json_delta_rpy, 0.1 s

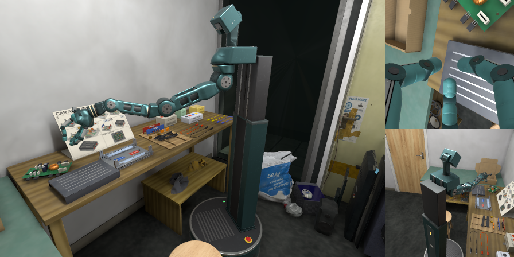R 856 67 1045, 60 12 -79, -77 -17 -61, 24, tips 0 -21 152, 18 10 153, -17 10 153. Base. Camera 551 1041 1422, -26 -90 -35, -96 28 0

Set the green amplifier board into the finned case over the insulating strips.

{"arm": {"position": {"x": -0.6, "y": -0.8, "z": 0.5}, "grip": 0.17}, "base": {"forward": 0.5, "left": 0.0, "turn_left": 0.0}}
